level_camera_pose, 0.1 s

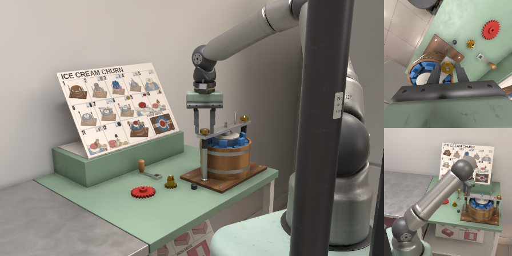R 37 326 1141, 0 100 0, -100 0 0, 36. Base. Camera 512, 0 27 96, 100 1 0
R509582535500600500400500500036 B500500500

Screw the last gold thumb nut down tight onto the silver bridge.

R509582535500600500400500501014
